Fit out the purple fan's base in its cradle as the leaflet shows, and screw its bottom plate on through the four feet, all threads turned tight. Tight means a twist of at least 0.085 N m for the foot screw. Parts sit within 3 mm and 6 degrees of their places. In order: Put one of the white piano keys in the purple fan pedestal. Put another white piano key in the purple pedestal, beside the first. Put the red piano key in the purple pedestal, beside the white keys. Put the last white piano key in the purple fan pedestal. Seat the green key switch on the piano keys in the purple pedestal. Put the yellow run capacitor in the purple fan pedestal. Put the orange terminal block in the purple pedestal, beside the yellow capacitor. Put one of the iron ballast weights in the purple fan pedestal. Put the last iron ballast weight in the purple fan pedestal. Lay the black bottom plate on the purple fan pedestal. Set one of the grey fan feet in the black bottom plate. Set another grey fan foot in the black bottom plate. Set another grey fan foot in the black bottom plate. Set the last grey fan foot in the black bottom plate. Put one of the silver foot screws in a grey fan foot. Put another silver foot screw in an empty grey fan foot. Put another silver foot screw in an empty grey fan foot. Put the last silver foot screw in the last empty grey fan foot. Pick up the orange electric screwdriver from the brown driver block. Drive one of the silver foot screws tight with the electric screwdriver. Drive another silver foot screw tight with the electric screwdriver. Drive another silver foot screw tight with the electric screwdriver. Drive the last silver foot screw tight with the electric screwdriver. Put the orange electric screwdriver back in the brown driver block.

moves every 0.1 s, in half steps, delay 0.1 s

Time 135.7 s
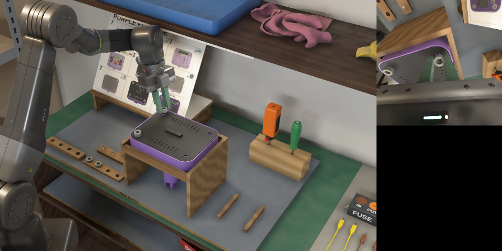C538 R476724564517596479576500565020e414624513

hold
R496498498
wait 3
R496498496
R494500495
R494504495500500498500
R496508498
R498508498
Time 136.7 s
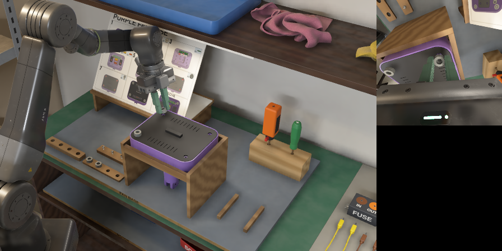C538 R475724564518596479576500565020e414624513

R498504498
R496500500502500502500
R496500502504500504500
R496498500511500509500
R496498498520500518500
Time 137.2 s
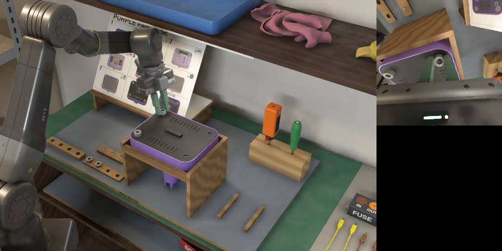C538 R475726564517597480576500565020e414624513

R498500496526500522500
R498502498526500520500
R498502498517500514500
R498500498
R498500498
